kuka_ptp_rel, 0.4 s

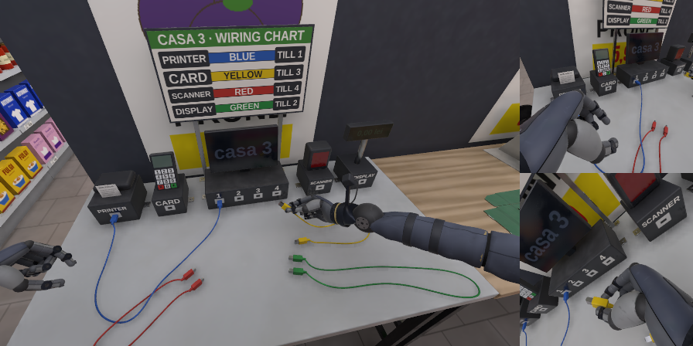R joints 43 64 -70 100 -100 8 -95, 569 -207 104, 22 93 -28, 86 -32 -40, 2, tips 15 35 125, 16 59 126, 6 45 64, -10 42 57, -22 42 51. L joints -19 63 20 111 105 -55 2, 442 331 178, -3 -65 -76, -98 17 -11, 13, tips 14 -27 124, 15 -67 125, 7 -44 74, -10 -40 66, -21 -39 59. Torso joints 731. Base. Head -12 40. Camera 134 -18 632, 75 -16 -64, -21 -98 0

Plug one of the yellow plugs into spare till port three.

R: PTP_REL {A1 -3.91, A2 -4.81, A3 5.16, A4 -2.00, A5 -3.54, A6 3.20, A7 16.94}
R: GRIP(0.0)
L: GRIP(13.3)
